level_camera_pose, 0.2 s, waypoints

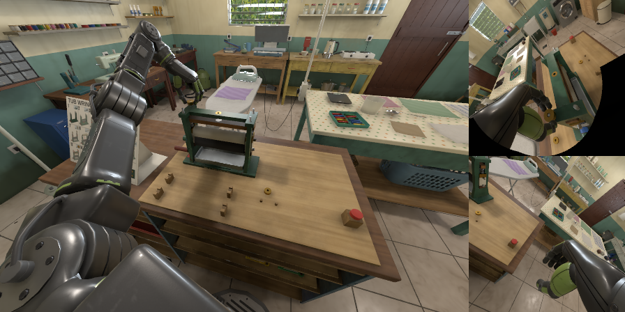R 449 186 35, 0 100 0, 26 0 96, 34, tips 15 22 125, 21 72 125, 4 71 125, -12 72 121, -27 74 109. L -173 247 598, -1 100 0, -100 -1 4, 26, tips 17 -27 124, 23 -67 125, 6 -69 125, -10 -40 57, -22 -41 52. Base. Head 30 42. Camera 529, 0 67 74, 100 0 0
R612547259500600500526500596034t500500500i500500500m500500500r500500500l500500500 L457562399499600500400499504026t500500500i500500500m500500500r500500500l500500500 B500500500 E500500

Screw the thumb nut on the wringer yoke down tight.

R612546259500600500526500596034 L457562399500600500401500489024t500499500r500499500 E501500
